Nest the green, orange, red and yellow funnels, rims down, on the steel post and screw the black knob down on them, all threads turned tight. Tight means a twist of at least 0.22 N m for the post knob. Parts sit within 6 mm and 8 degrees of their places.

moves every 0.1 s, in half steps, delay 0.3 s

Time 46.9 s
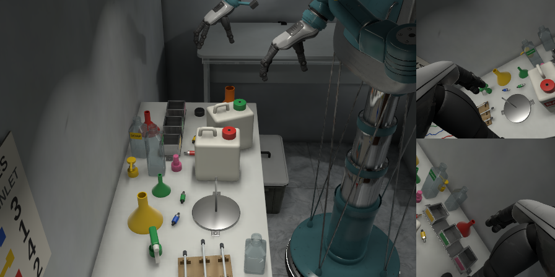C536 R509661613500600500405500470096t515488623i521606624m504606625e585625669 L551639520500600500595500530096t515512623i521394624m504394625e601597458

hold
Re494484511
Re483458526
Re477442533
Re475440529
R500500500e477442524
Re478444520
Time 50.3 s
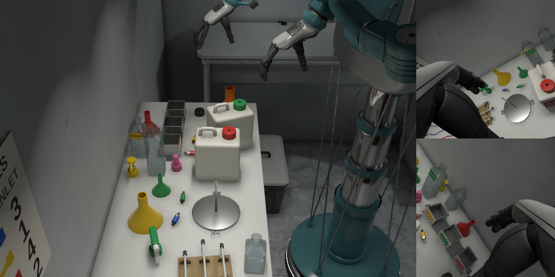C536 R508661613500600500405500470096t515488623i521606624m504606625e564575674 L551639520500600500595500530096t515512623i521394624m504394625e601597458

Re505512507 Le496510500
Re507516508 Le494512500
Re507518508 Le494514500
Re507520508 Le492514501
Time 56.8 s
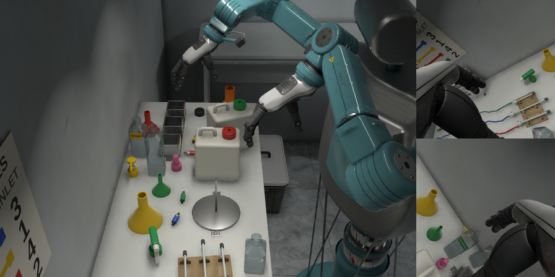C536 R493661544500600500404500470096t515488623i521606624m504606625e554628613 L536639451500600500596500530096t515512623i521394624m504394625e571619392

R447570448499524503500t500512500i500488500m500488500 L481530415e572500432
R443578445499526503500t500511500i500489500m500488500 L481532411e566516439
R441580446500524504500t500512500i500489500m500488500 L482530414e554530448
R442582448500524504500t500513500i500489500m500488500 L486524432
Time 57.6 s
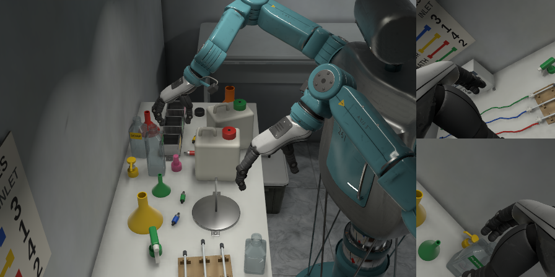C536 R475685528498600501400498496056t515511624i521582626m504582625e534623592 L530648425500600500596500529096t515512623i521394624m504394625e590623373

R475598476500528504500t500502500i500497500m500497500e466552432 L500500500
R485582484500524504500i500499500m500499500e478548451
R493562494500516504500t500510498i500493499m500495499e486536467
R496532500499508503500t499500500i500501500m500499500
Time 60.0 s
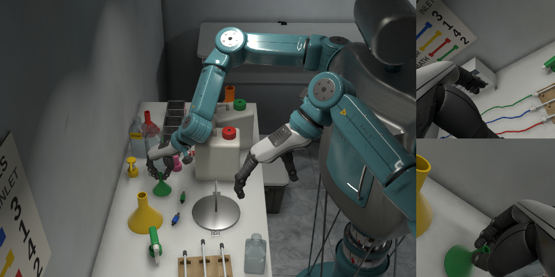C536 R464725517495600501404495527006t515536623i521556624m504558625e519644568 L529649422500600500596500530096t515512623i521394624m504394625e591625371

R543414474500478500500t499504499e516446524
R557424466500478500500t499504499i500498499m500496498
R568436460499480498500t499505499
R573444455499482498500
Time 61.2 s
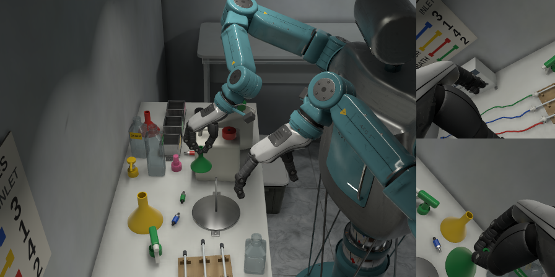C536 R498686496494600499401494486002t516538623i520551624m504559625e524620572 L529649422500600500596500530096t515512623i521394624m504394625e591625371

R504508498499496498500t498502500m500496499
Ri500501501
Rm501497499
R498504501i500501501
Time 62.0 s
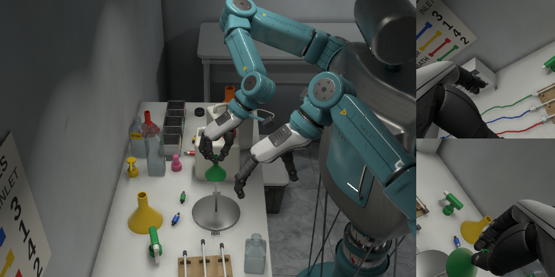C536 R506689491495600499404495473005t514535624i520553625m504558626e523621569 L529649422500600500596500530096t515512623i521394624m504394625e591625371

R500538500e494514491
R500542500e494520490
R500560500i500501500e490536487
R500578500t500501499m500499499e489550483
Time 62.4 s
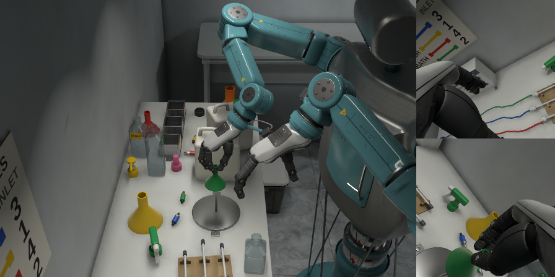C536 R506698491496600498404495473005t515535624i521553625m505558626e521627567 L529649422500600500596500530096t515512623i521394624m504394625e591625371

R500582500e490550480
R500578500
R500562500t500504499i500499499m500498499
R500538500
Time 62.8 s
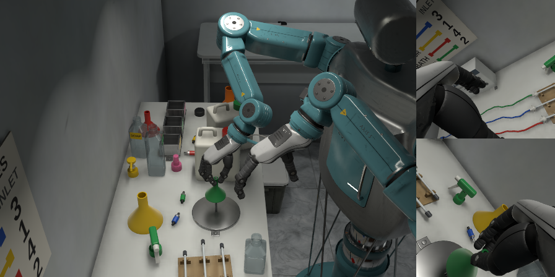C536 R506710491496600498404495473007t515535624i521555625m504558625e519634565 L529649422500600500596500530096t515512623i521394624m504394625e591625371

R501518502t500504499
R500506500i500499500
Rm500497499
hold
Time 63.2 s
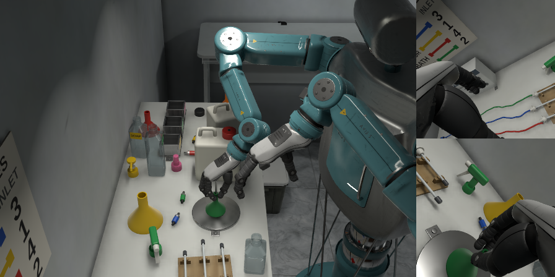C536 R506723491496600498404495473005t515535624i521554624m504558625e518642562 L529649422500600500596500530096t515512623i521394624m504394625e591625371

Rm500498499
R500500500t500501500m500499500
Rt500499500i500501500m500501500
Rt500499500i500502500m500502500
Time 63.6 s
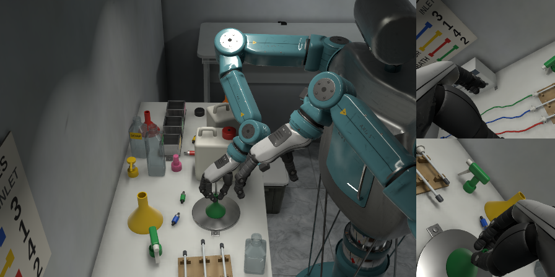C536 R506724491496600498404495473005t515536624i521553624m504558625e518643562 L529649422500600500596500530096t515512623i521394624m504394625e591625371

R500494500t500498500i500503500m500502500
R500470500500504500500t500497500i500504500m500503500
R500442500500510500500t500494500i500508501m500506500e503462501
R500414500500514500500t500489500i500514501m500511500e505444502
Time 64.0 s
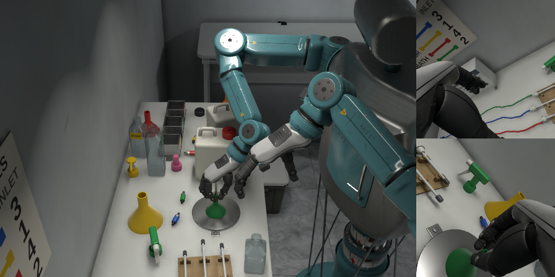C536 R506724491496600498404495473007t515534624i521554624m504559625e518643562 L529649422500600500596500530096t515512623i521394624m504394625e591625371

R500396500502516499500t500488500i500515501m500512500e508438503
R497390508502520499500e512436508
R489394520500522500500i500506500e518436517 Le500500500
R475414545500524500500
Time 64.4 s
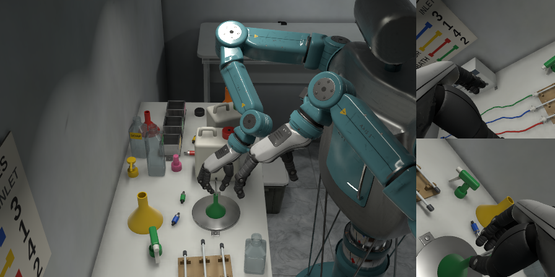C536 R506713491495600498402495479021t515528624i521563625m504566625e519636563 L529649422500600500596500530096t515512623i521394624m504394625e591625371

R459436570502524499500
R450462589502520499500
R446480595500518500500
R446494600501516502500e536508578
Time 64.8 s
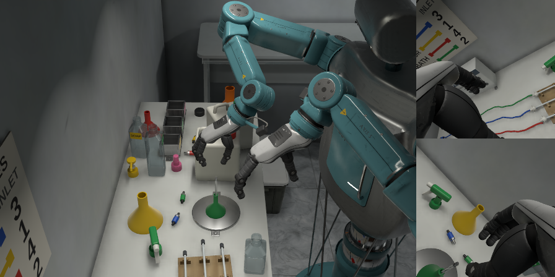C536 R503691496495600499400495495039t515520624i521574625m504574625e522623568 L529649422500600500596500530096t515512623i521394624m504394625e591625371

R446500600503516501500
R445502598502518499500
R443502599500518500500
R446504600501516502500
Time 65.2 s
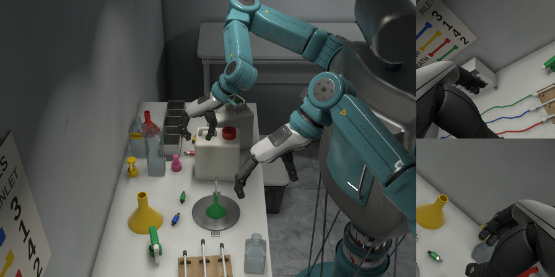C536 R492686515495600500400495509040t515519624i521574625m504575625e529624585 L529649422500600500596500530096t515512623i521394624m504394625e591625371

R446504600501518502500e533518545 L500500500
R445502598500518500500e530514536
R445502598500518500500e524512527
R445504598503518501500e520512522
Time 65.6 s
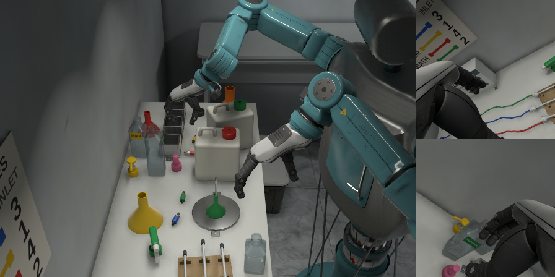C536 R481686537495600501402495521040t515519624i521574625m504575625e537629598 L529649422500600500596500530096t515512623i521394624m504394625e591625371

R443502599503516501500e516512517
R446504600500516500500e512512513
R446504600501518502500e507506508
R447510597501520502500
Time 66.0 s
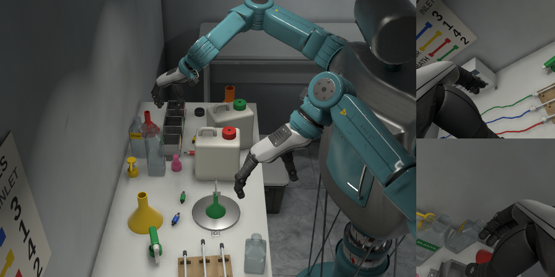C536 R469687558495600501406495534040t515519624i521574625m504575625e542631605 L529649422500600500596500530096t515512623i521394624m504394625e591625371

R448522595501520502500
R451544587501520502500
R455564576501522502500
R467584557501522502500
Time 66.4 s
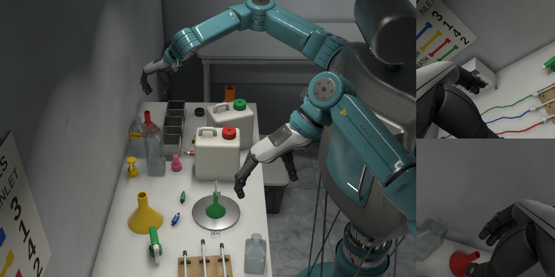C536 R457688579496600502411496546040t515519624i521574625m504575625e544633606 L529649422500600500596500530096t515512623i521394624m504394625e591625371

R478596535501522502500e465526467
R487584516503516501500
R493560505501510502500
R500532500501506502500
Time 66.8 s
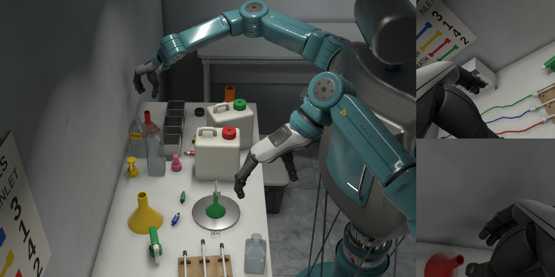C536 R449701596496600503419495559040t515519624i521574625m504575625e539638602 L529649422500600500596500530096t515512623i521394624m504394625e591625371

R502512499
R499502498500500500500
hold
hold
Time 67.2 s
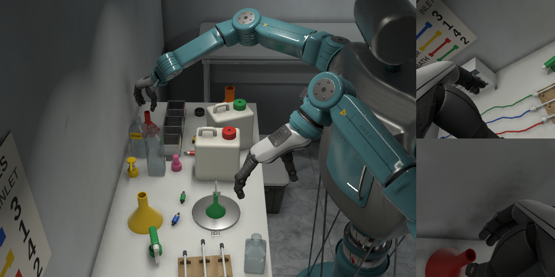C536 R447714598496600504425495566040t515519624i521574625m504575625e534642598 L529649422500600500596500530096t515512623i521394624m504394625e591625371

R500520500t500503500i500498500m500497500
R497538499t500508500i500492500m500492500
R497538499t500511500i500489500m500488500
R498528501t500510500i500489500m500489500
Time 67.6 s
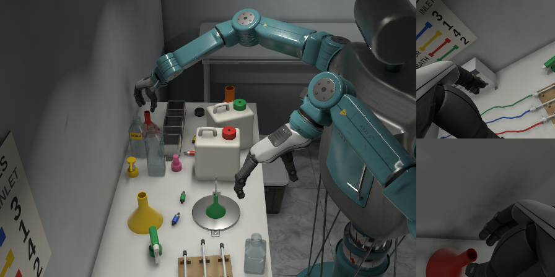C536 R447714598496600504425495566040t515519624i521574625m504575625e534642598 L529649422500600500596500530096t515512623i521394624m504394625e591625371

R501518502t500503500i500495500m500495500
R500510500t500502500i500496500m500497500
R500506500t500499500i500499500m500499500
Rt500503499i500497499m500498499
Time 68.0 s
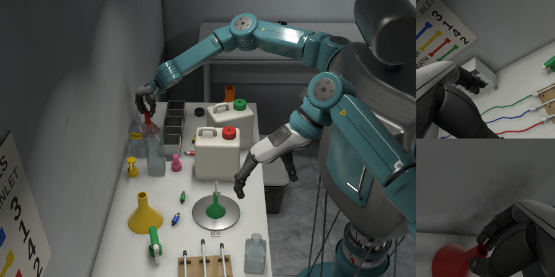C536 R446721598496600504425495566019t515530624i521564625m504563626e533645596 L529649422500600500596500530096t515512623i521394624m504394625e591625371

Rt501507498i500495498m500497499
Rt501509497i499495498
R500494500500498500500t501509498i499495499m500497499
R500472500500494500500m500497499
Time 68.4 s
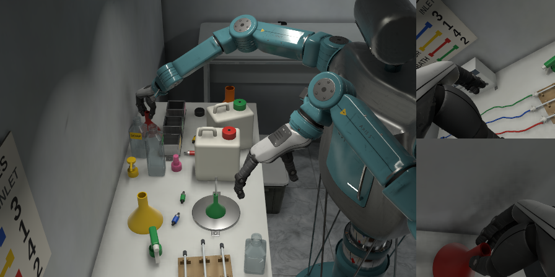C536 R446723598496600504425495566016t515530624i521561625m504561625e532646595 L529649422500600500596500530096t515512623i521394624m504394625e591625371

R500442500500492500500t500508498i500494498
R500414500500488500500m500496499
R502396499500486500500
R502388495499484498500
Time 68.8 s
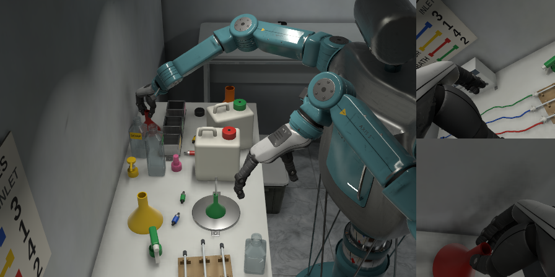C536 R446721598496600504424494564013t516532624i521561625m504560625e533645596 L529649422500600500596500530096t515512623i521394624m504394625e591625371

R506386489499482498500e522466521
R513390478500480500500e525466520
R519396466500480500500e524472516
R528406452500478500500e520472513
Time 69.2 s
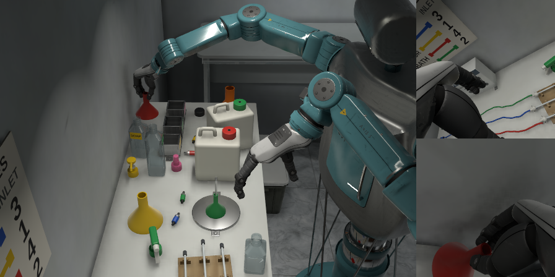C536 R447700598495600503418494557013t515532624i521560625m504560625e539638602 L529649422500600500596500530096t515512623i521394624m504394625e591625371

R536422436499476498500e520480513
R545444419499476498500
R551466408499478498500
R555484402500480500500
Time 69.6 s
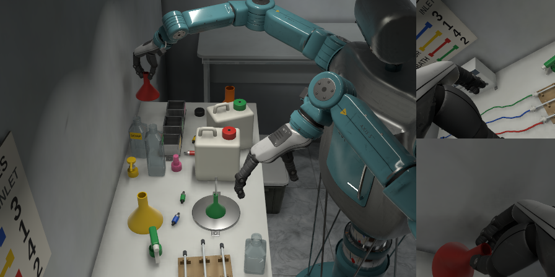C536 R451678591495600502410494543013t515532624i521560625m504560625e544632606 L529649422500600500596500530096t515512623i521394624m504394625e591625371

R556496399500482500500
R556502399499482498500e494486491
R556504399499484498500
R556502399499484498500
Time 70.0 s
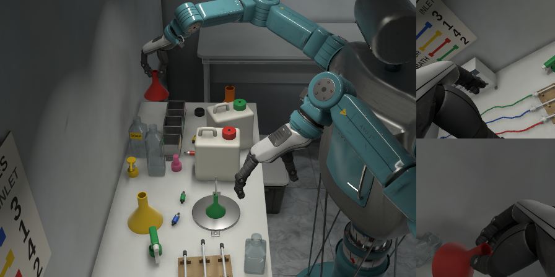C536 R461669572494600502404494528013t515532624i521560625m504560625e546630608 L529649422500600500596500530096t515512623i521394624m504394625e591625371

R556502399499482498500
R555500402499482498500
R557500401499484498500e472474464
R556502399499484498500e469470456
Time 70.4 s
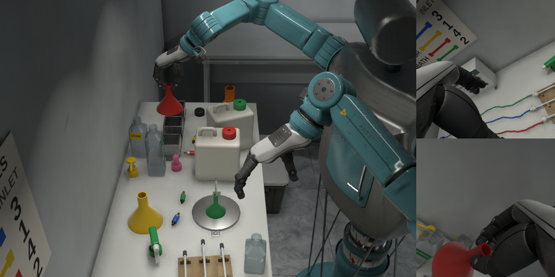C536 R473669551494600501401494516013t515532624i521560625m504560625e544628605 L529649422500600500596500530096t515512623i521394624m504394625e591625371

R556500399499482498500e470468452
R555500402497482499500e470468443
R555502402498484501500e468472437
R555510402500484500500e465478430
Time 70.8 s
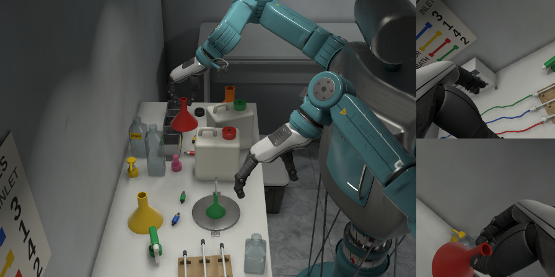C536 R485669530495600501400495503013t515532624i521560625m504560625e538623598 L529649422500600500596500530096t515512623i521394624m504394625e591625371

R556520404500482500500e466484421
R550538411499480498500e468496427
R543556424499478498500e471510438
R528560452497480499500
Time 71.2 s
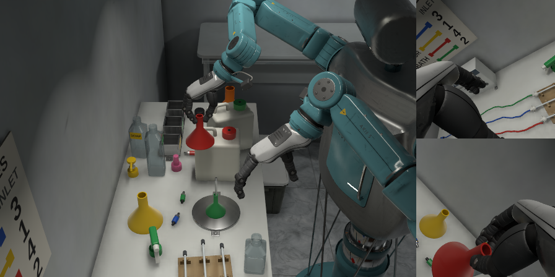C536 R497670509494600500401494491013t515532624i521560625m504560625e531617584 L529649422500600500596500530096t515512623i521394624m504394625e591625371

R513552478498486501500
R504532494500492500500
hold
hold
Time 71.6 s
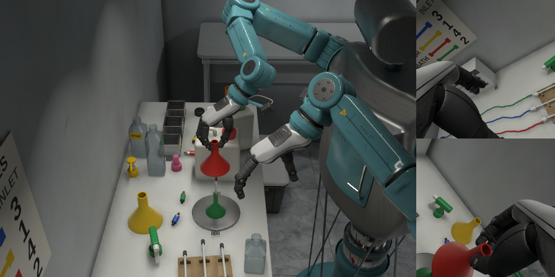C536 R505680493495600499403495477013t515532624i521560625m504560625e525618571 L529649422500600500596500530096t515512623i521394624m504394625e591625371

hold
hold
hold
R500528500501500502500
R500558500503500501500
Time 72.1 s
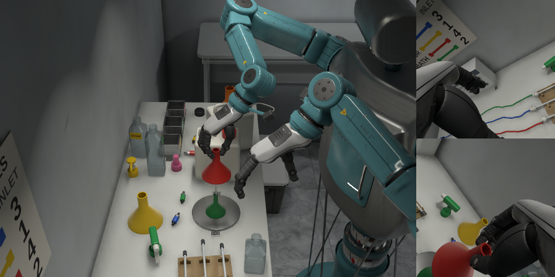C536 R506684492495600499404495473013t515532624i521560625m504560625e524620570 L529649422500600500596500530096t515512623i521394624m504394625e591625371

R500586500505500502500e481540475 Le500500500
R500600500505500502500i500495499m501496498e482546471
R502598499
R500586500
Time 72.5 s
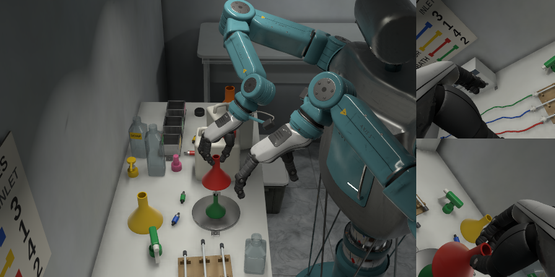C536 R506692492494600500404495473013t515532624i521560625m504560625e523624569 L529649422500600500596500530096t515512623i521394624m504394625e591625371

R501572502
R500556500
R500542500e496526491
R500530500e497516493
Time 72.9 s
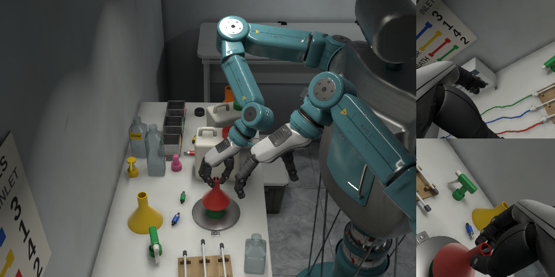C536 R506712492494600502404495473013t515532624i522560625m504560625e519634564 L529649422500600500596500530096t515512623i521394624m504394625e591625371

R500516500e498506494
hold
hold
hold
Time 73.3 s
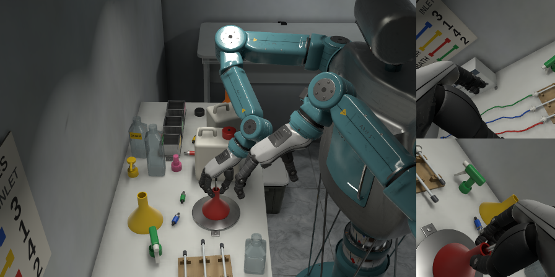C536 R506720492494600502404495473013t515532624i522560625m504560625e518641562 L529649422500600500596500530096t515512623i521394624m504394625e591625371

R500502500t500506499i499497499m500497499
Rt500502500i500499500m500499500
R500500500t500499500i500501500m500501500
R500494500i500501500m500501500
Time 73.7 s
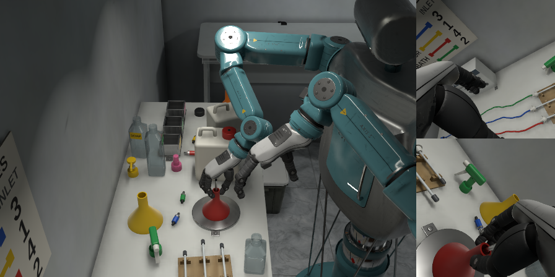C536 R506721492494600502404494473013t515532624i522560625m504560625e518641562 L529649422500600500596500530096t515512623i521394624m504394625e591625371

R500474500t500498500i500502500m500502500
R500450500500498500500t500498500i500503500m500503500
R498424501500496500500t500495500i500507500m500507500
R496408500500494500500t500489500i500512500m500512500e513438523
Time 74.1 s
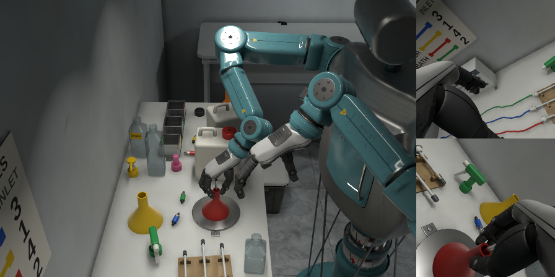C536 R506720492494600502404495473016t515530624i522561625m504561626e518641562 L529649422500600500596500530096t515512623i521394624m504394625e591625371

R475410497497494499500t500488500i500513500m500514500e517438526
R451426492497492499500e514456524
R423458490499492498500e507484512
R404488487499494498500e500500500
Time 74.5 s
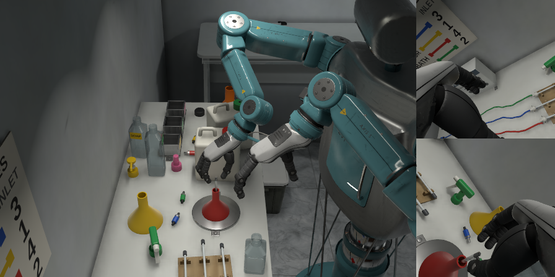C536 R505703492494600501405494470034t515522624i522571625m504571626e520632566 L529649422500600500596500529096t515512623i521394624m504394625e591625371

R398506487498494501500
R400516487
R400524487498496501500
R400530487498496501500
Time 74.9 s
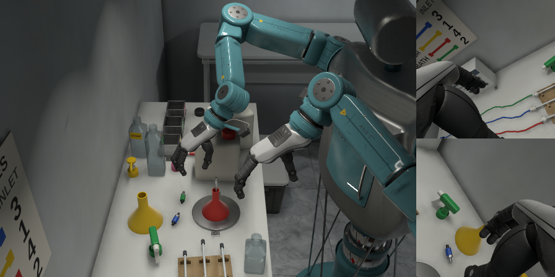C536 R488696490495600500406495465047t515516624i522578625m504578626e522626569 L529649422500600500596500530096t515512623i521394624m504394625e591625371

R402536488498496501500e488528455
R409540489498494501500
R432542491499494503500
R459542495498496501500
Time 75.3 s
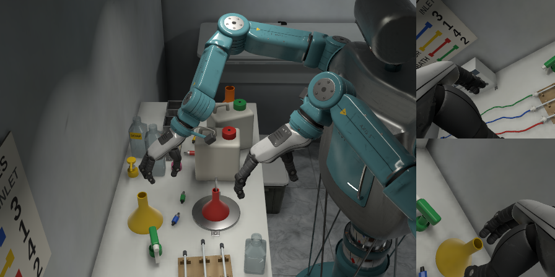C536 R467701487495600499408495462047t515516624i522578625m504578626e519632563 L529649422500600500596500530096t515512623i521394624m504394625e591625371

R481528497
hold
R500502500501498502500
hold
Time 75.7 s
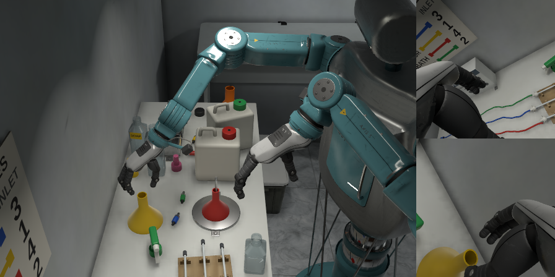C536 R454709486496600498409495459047t515516624i522578625m504578626e518639555 L529649422500600500596500530096t515512623i521394624m504394625e591625371

hold
hold
hold
R502522499t500506500i500495500m500494500
R504540500499502498500
